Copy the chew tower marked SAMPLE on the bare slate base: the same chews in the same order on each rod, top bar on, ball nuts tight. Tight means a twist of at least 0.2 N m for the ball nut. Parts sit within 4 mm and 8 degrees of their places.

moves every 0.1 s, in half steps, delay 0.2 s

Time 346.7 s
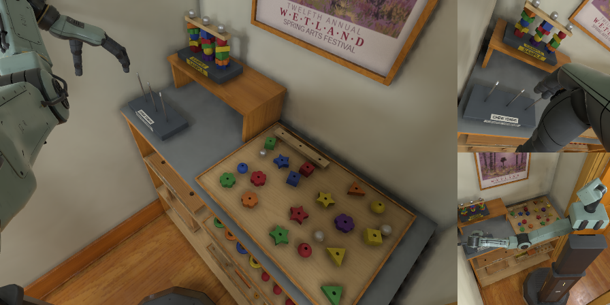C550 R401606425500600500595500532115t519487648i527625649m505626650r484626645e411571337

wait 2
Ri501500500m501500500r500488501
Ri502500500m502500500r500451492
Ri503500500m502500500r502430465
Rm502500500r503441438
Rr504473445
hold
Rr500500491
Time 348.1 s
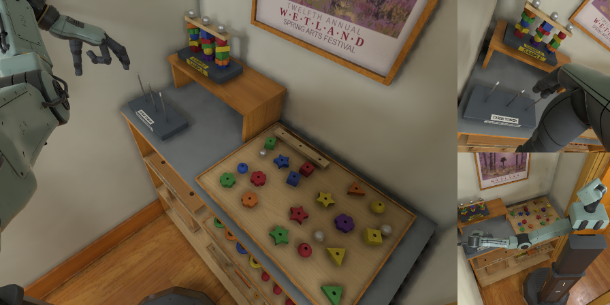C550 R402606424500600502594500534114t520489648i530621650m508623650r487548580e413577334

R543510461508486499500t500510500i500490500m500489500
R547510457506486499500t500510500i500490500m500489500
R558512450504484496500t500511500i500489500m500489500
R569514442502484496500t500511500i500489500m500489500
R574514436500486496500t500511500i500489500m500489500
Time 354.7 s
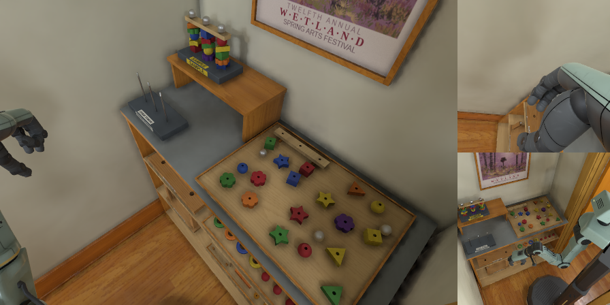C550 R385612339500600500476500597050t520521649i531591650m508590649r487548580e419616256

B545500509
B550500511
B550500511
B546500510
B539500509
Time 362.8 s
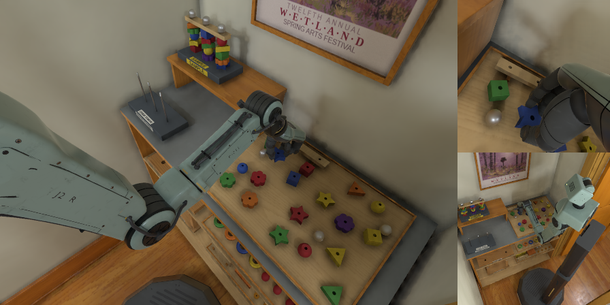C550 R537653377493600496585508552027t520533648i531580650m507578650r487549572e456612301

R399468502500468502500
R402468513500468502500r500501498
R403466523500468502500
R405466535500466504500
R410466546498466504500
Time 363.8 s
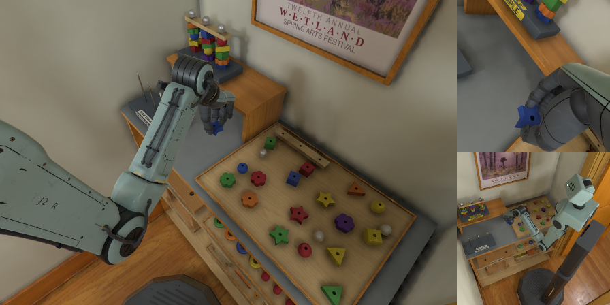C550 R484632392498600492539508592026t520534648i531580650m507578650r487551567e445614301

R427468572502470502500
R427466572502470502500
R429466572500470502500
R434468569500472502500
R438472561502474502500
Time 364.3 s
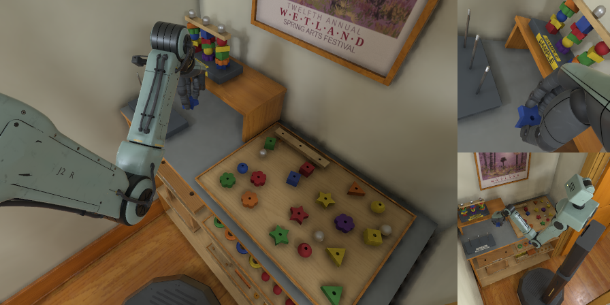C550 R464623412500600491511509599026t520534648i531580650m507578650r487551567e446609319

R450478547502480502500
R466484532502486502500
R484490516t501518495i498489497m501491496r500501500
R498496504502498500500t501514497i498491498m501492497
hold
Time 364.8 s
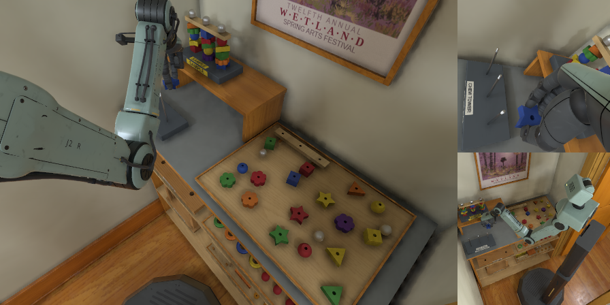C550 R451617425501600491492509599026t520534648i531580650m507578650r487551567e445604329

R500500500
R498502500t501515496m500493497
R484506496
R470512495
R463514492500498500500
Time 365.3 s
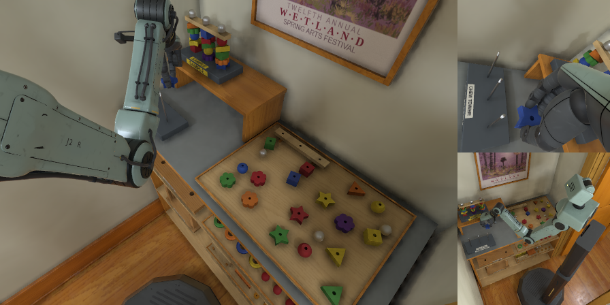C550 R450617425501600492491508599027t520533649i531580650m508578650r486552567e445604329

R463514492
R474516495
R486518498
R496518500
R500516500
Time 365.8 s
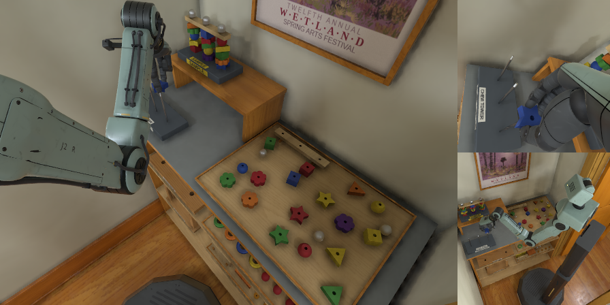C550 R442622423501600492490508599027t520533649i531580650m507578650r486552567e441606325

R500514500
R500514498
hold
R500502500
hold
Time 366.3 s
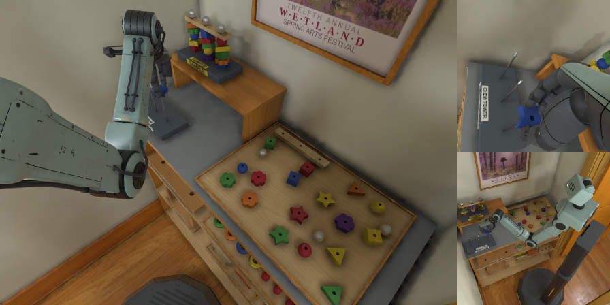C550 R441626423501600492490508599027t520533649i531580650m507578650r486552567e441607323

hold
R500522500
R500548500
R500570498t501515496i498490497m500492497
R500580500
R500584500t501518495i498489496m500491496
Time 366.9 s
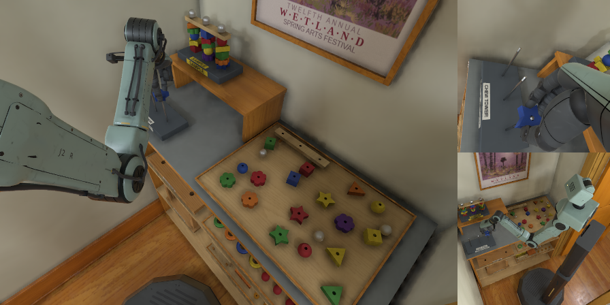C550 R441633423501600491490509599027t520533649i531580650m507578650r486552567e440609320

R500580500t502520494i498488496m501490496
R500566498t502522494
R500548498
R500526500
Rt502518495i498490497m500491496
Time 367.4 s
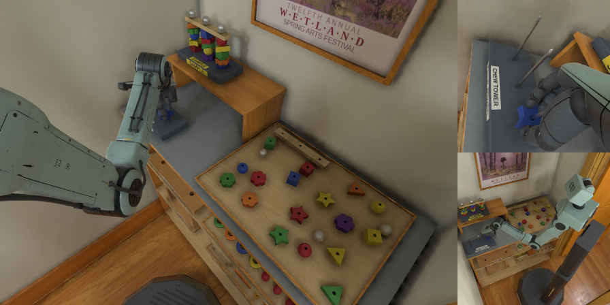C550 R441654423501600491490509599026t520533649i531579649m508578650r486552567e440611315

Rt502520494i497489497m500490496
Rt502521494i497488497
Rt501516496i498491498m500492497
Rt500505499i500497499m500497499
Rt500499500i501500500m500501500
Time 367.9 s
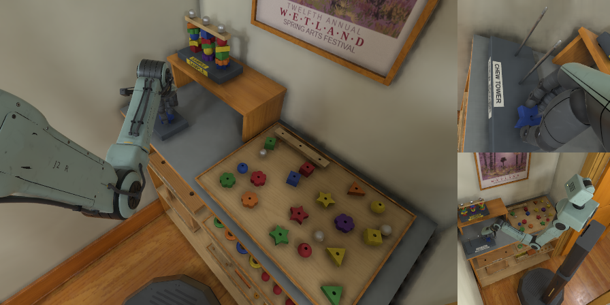C550 R441656423501600491491509599027t520533648i531580650m508578650r486552567e440611314

Ri500501500
Rt500499500m500501500
Ri499501500m500501500
Rt500497500i499503500m500503500
Rt500493500i499507500m501508500r500499503
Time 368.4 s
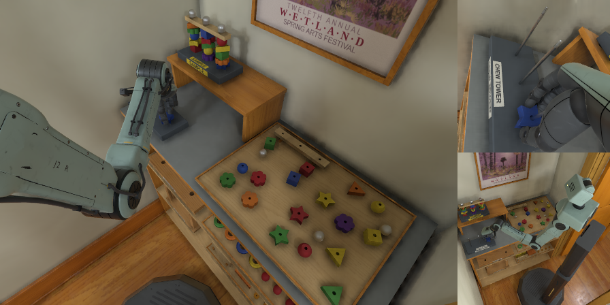C550 R441656423501600491491509599030t520531649i532581650m507580650r486552567e440611314

Rt500489500i499512500m501513500r500499506
Rt500489500i500512500m501512500r500499506
Rt500493500i500507500m500507500r500499507
Ri500501500r500499506
Rr500498505
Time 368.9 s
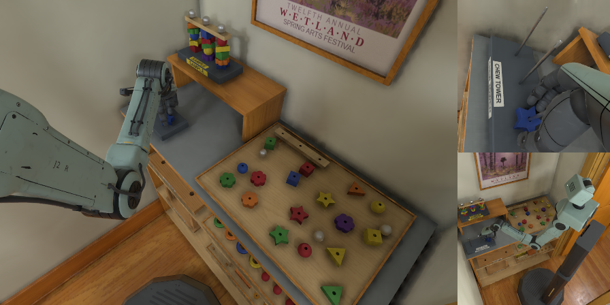C550 R441655423501600491491509599056t519519649i531595650m508594650r487550573e440611314

hold
hold
hold
R500496500
R500476500
R502452500
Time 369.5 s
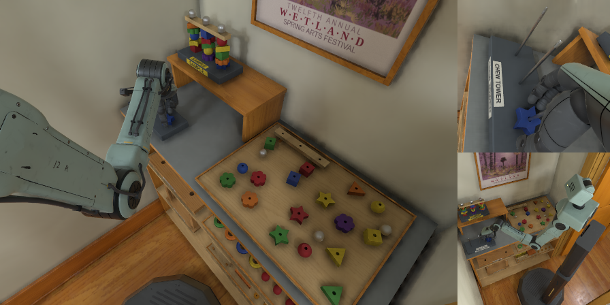C550 R441655423501600491491509599058t519517649i531594650m508595650r487548579e440611314

R502424500
R500404500
R504396496
R516400488498502500500
R544428471498506500500
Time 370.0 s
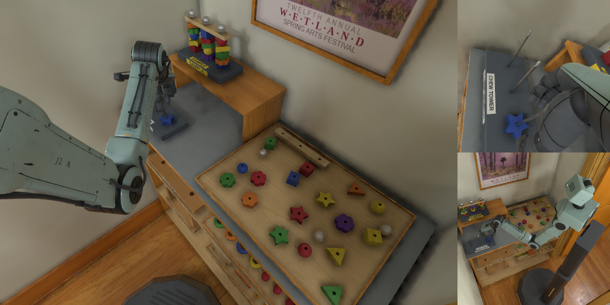C550 R442640423501600492491508599058t519517649i531594650m508595650r487548579e440610318

R572464450498510500500
R586492438498512500500
R590510434498512500500
R590518436498512500500
R588518438498512500500
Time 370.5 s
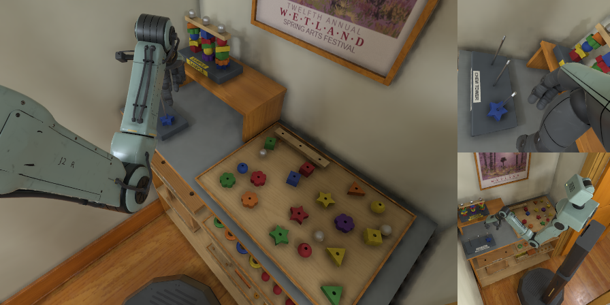C550 R458624411500600492499508600058t519517649i531594650m508595650r487548579e445611313

R588518438498512500500
R590518436498512500500
R590518436498512500500
R588518436498514498500
R588518436498514498500
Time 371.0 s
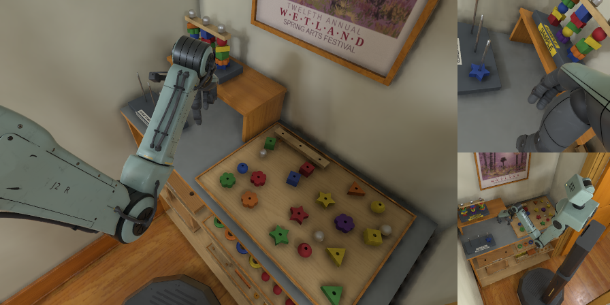C550 R480629395499600492509508599058t519517649i531594650m508595650r487548579e448613304

R588518436498512500500
R588518438498512500500
R588518438498512498500
R588518436500512498500
R588516436500512498500
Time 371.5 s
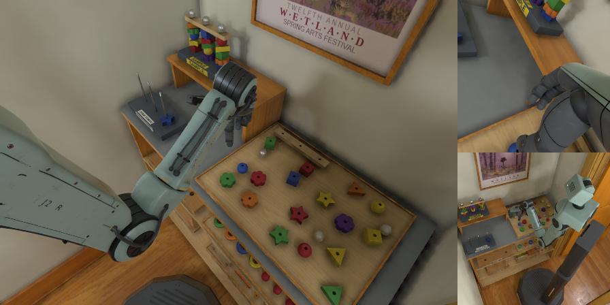C550 R507634376497600492522509597058t519517649i531594650m508595650r487548579e452614297

R588516438498514498500
R588516438498514498500
R588518438498512498500
R588518438498512498500
R588516436498512500500
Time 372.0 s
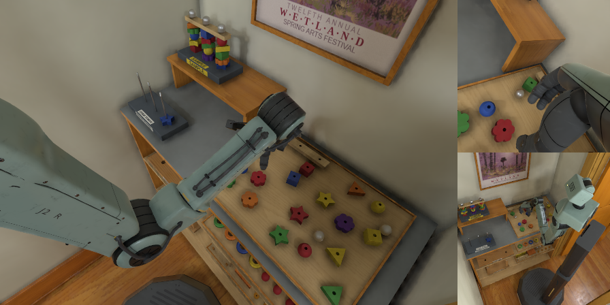C550 R531639358497600493534508594058t519517649i531594650m508595650r487548579e459613294

R588514436498512500500
R588516438498514498500
R588518438498514498500
R588516438500512498500
R588516438500512498500
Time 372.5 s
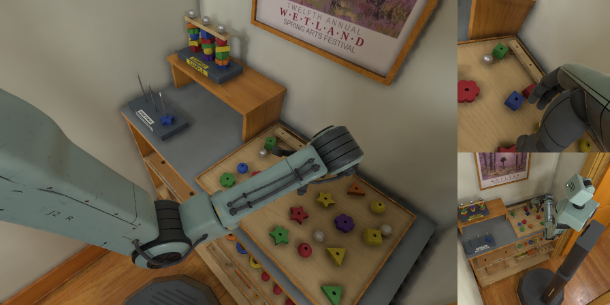C550 R556644340495600492545509589058t519517649i531594650m508595650r487548579e472609292

R583514441498512498500
R575516446498510498500
R553522464498508498500
R528528481
R511520495
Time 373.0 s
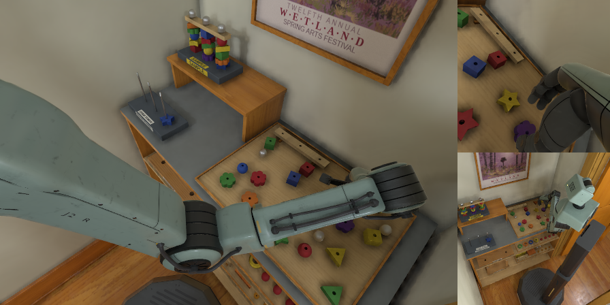C550 R578649324494600493554509584058t519517649i531594650m508595650r487548579e486603289

hold
R500498502500502498500
hold
hold
R498514500500496500500
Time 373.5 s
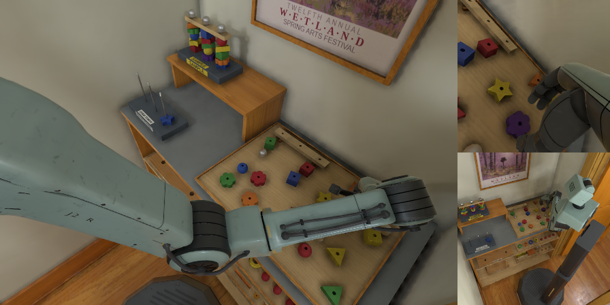C550 R580652323495600493555509583058t519517649i531594650m508595650r487548579e486603288

R496528502500494500500
R498538502500496500500
R498540500500496498500
R498534500
R498526500500500500500
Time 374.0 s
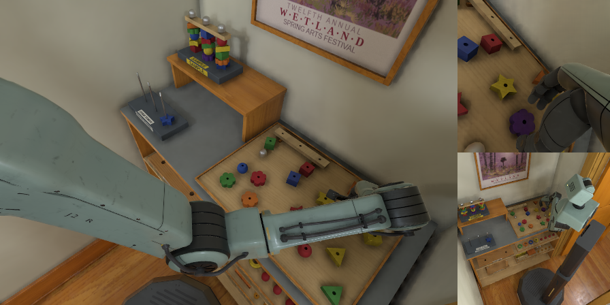C550 R580659323495600492552509585058t519517649i531594650m508595650r487548579e486603288

R500514500
hold
hold
Rt500504500i500496500m500496500
Rt500505500i500495500m500495500
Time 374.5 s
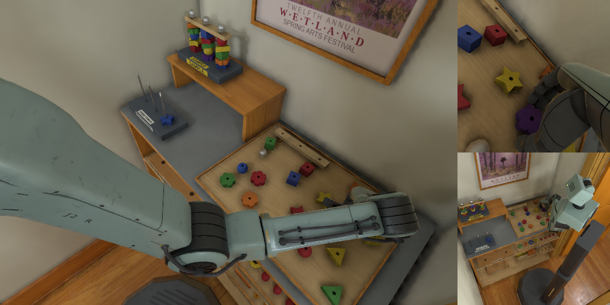C550 R580663323496600493552509585058t519517649i531594650m508594650r487548579e486603288

Rt500505500i500495500m500495500
Rt500505500i500495500m500495500
Rt500504500i500495500m500495500
Rt500504500i500495500m500495500
Rt500504500i500495500m500495500
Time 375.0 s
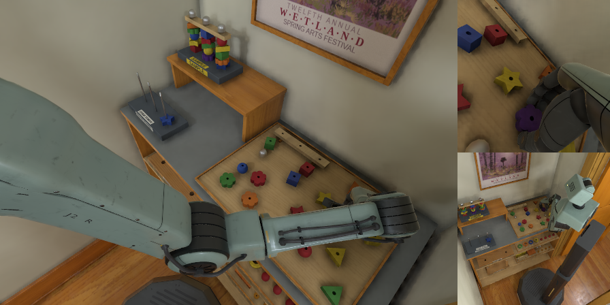C550 R580663323496600493552509585044t520524649i531587650m508587650r487548579e486603288

Rt500501500i500499500m500499500
Rt500509498i499496499m500497498r500500499
Rt501518496i499492498m500493497r500500496
Rt502524494i499489497m500489496
Rt502522495r500500496
R498488502t502522495i498488498m499488497r500500497
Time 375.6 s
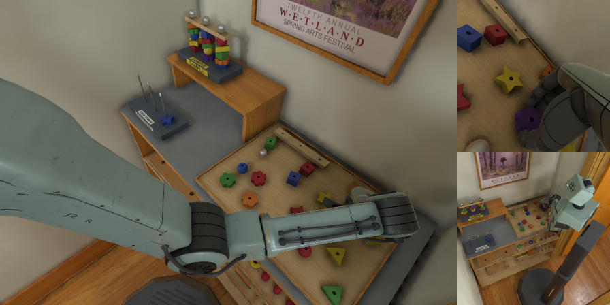C550 R580663323496600493552509585039t519526649i531585650m508585649r487548578e486603288

R496466504r500500497
R482454514r500501497
R458452531500502500500
R436458547500504500500i499488497r500501497
R423468555500504500500
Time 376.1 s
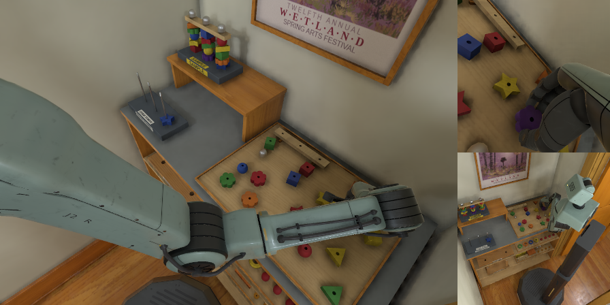C550 R578657324496600493552508585038t519527648i531584650m507584650r487549572e484604289

R418474561500504502500r500501497
R418476563500506502500
R420476561500506502500
R418476561500504502500t502523494r500502499
R416476561500504502500
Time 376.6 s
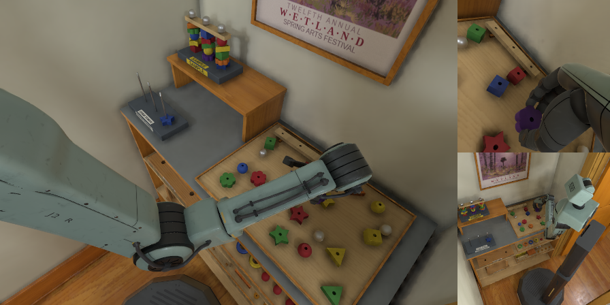C550 R556647341496600493557508582038t519527648i531583650m507583650r487550568e465611292

R416476561502504502500
R418474561502504502500
R420474561500504502500
R420476561500504500500
R418476561500504500500
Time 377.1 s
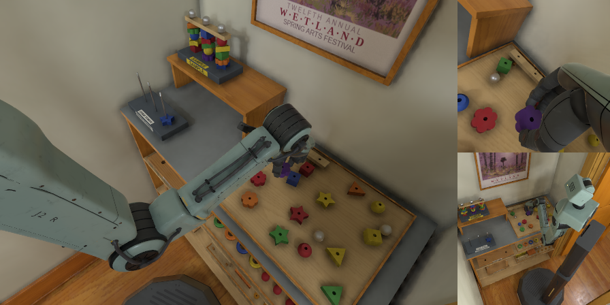C550 R533640358495600493560509580038t519527648i531583650m507583650r487552567e453614293

R418474561502504502500
R418474561502504502500
R418474561500504502500
R420476561500504502500
R420474563502504500500
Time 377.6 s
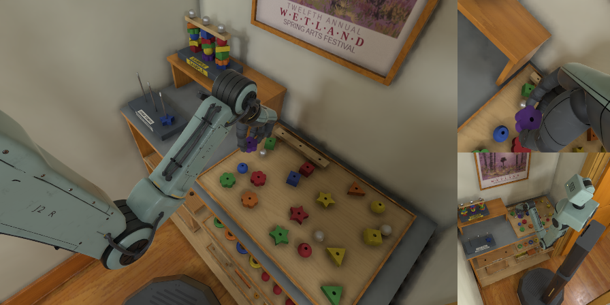C550 R510633375495600493564509577038t519527648i531583650m507583650r487552567e447614296

R418474561502504502500
R418476561500504502500
R418476561500504502500
R418478563500504502500
R418480563500504500500
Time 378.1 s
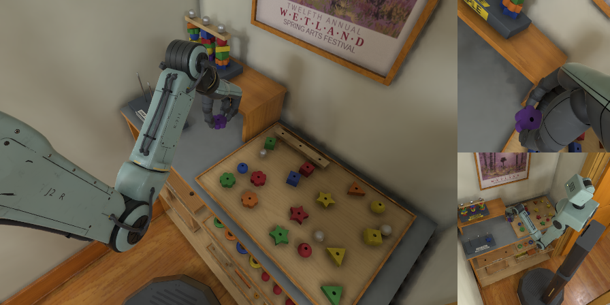C550 R487626392495600493567509574038t519527648i531583650m507583650r487552567e445613305

R416484561500504500500
R416488561502504502500
R418488563502504502500
R418490563500504500500
R416494563500504500500
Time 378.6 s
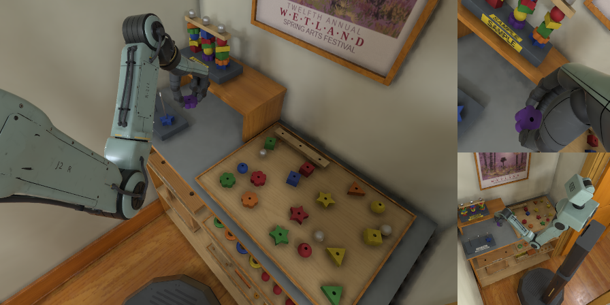C550 R464622409494600494570508571037t519527648i531583650m507583650r487552567e440609319

R416498563502504502500
R418498561502504502500
R425498556500504500500
R436498547500504500500
R454500535
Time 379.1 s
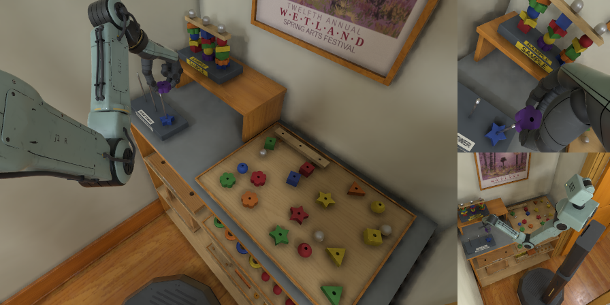C550 R441620426494600493573509567037t519527648i531583650m507583650r487552567e431602333

R471500521
hold
hold
hold
R500500500502500500500
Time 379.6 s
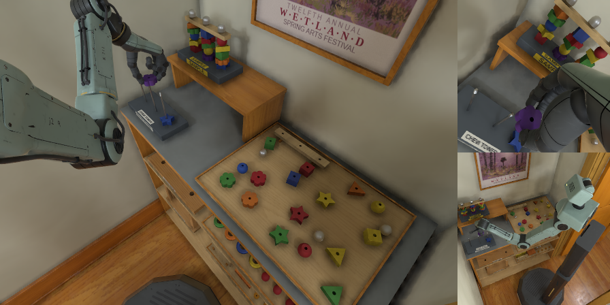C550 R432620433494600493574509566037t519527648i531583650m507583650r487552567e428599337

hold
hold
R488500515500502500500
R479502528
R481506528500502500500
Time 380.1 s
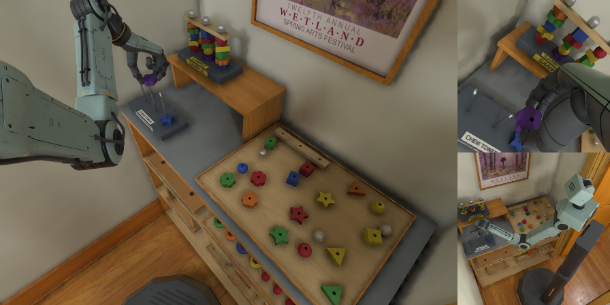C550 R432621433494600494575508566037t519527648i531583650m507583650r487552567e427599338

R486514518
R493516507
R500516500
R502518498
R500524500
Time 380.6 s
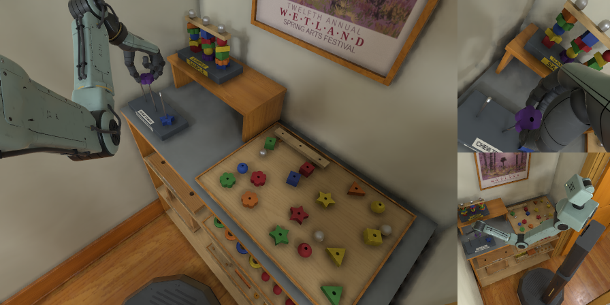C550 R428624439494600494575509565037t519527648i531583650m507583650r487552567e426597340

R500542500
R500554500
R500576498
R500594498
R504586504t501516496i499495499m500495499
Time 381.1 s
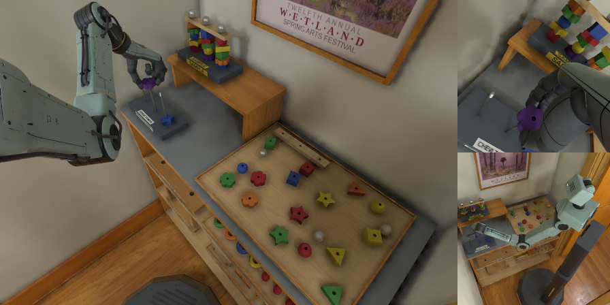C550 R428632438494600495575508565030t519530648i531579649m507580649r487552567e426599337

R502576502i499496499m500496499
R502556500t500507499i500496500m500496500
R502494498t500502501i500500501m500500501r500499501
Rr500499502
Rt500504500i500497500m500497500
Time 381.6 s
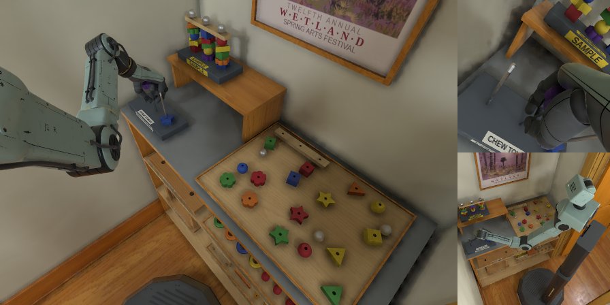C550 R427648438494600496575507566001t522549644i529569647m507569646r486552567e426601334

R502502502t500507498i500495499m500495499
Rt500510497i500494499m500494499
Rt500511496i500495499m500495499
Rt500511496i499496499m500496499r500500499
hold
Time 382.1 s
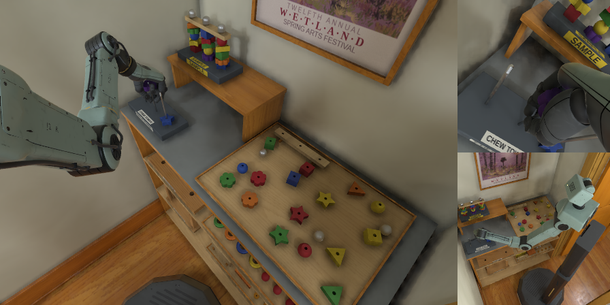C550 R427647438494600495575508565000t522550645i530565647m507565646r486551569e427601335

Rt499502499i500503500m501504501r500499502
Rt499489502i501513502m501514503r500499505
Rt498480503i502518502m501515503r500497510
Rt498480503i501515502m500516503r500498509
Rt499488502r500499507
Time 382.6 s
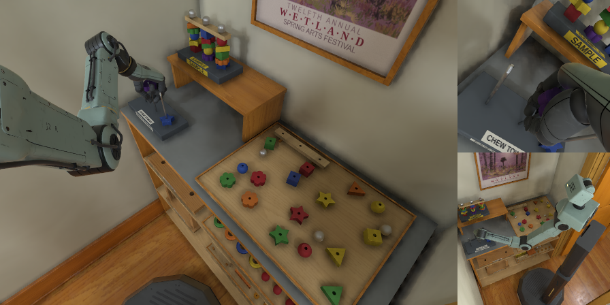C550 R428647438494600495575508565008t521544646i530572648m508571648r486550572e427601335

R500498500t500496501m500505501r501500505
hold
hold
hold
R500502500
